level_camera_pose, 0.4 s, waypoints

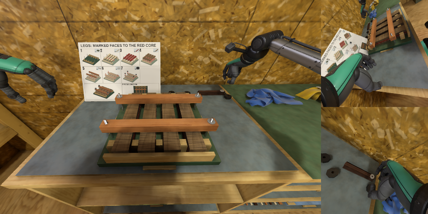R 345 249 520, -2 100 -2, 8 2 100, 20, tips 17 23 106, 17 71 108, 7 44 74, -10 40 66, -22 40 59. L -390 184 284, 0 100 0, -90 0 -44, 55, tips 15 -12 124, 21 -82 126, 4 -81 125, -13 -82 122, -28 -84 109. Base. Head 0 26. Camera 742, 0 63 78, 100 0 0
R586562380498600498508502600020t500500500i500500500m500500500r500500500l500500500 L402546321500600500410500456055t500500500i500500500m500500500r500500500l500500500 B500500500 E500500

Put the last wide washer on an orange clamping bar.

R593576392498600499514501599020t500500501l501500499 Lm500499500
